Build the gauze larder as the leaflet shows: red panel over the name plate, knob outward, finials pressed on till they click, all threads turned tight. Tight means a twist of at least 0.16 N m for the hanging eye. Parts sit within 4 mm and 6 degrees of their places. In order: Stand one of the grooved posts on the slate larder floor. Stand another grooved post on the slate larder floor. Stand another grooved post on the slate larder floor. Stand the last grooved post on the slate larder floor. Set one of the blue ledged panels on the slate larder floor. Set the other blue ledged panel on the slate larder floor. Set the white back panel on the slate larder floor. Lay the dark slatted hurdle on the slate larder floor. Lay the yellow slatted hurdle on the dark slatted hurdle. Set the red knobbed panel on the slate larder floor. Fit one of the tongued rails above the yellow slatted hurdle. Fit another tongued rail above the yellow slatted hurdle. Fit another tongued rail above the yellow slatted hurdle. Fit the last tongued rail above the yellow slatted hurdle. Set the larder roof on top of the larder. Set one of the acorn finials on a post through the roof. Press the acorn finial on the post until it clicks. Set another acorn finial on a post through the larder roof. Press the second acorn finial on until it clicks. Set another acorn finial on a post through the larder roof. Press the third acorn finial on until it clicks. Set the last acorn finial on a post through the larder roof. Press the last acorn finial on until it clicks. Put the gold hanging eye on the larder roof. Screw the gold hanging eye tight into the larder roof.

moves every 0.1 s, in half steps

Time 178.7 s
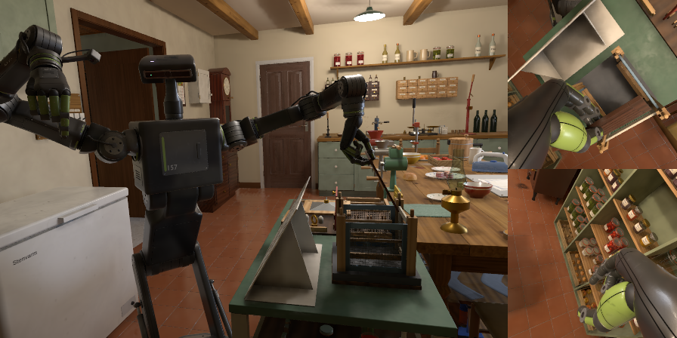C510 R399514432500600500552500414022t515521624i515572625m506543574r490540566l479539560e324494487 L584547504565575485573434483002t515463624i524447626m506446625r490457556l478458551e555507574

hold
hold
hold
L500498504
hold
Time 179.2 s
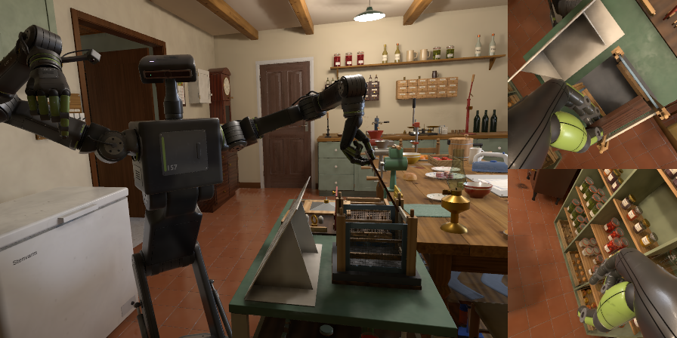C510 R399514432500600500552500414022t515521624i515572625m506543574r490540566l479539560e324494487 L585547504565575485573434483002t515463624i524447626m506446625r490457556l478458551e555507575

hold
hold
L506510497504500497500
L513522489508498498500
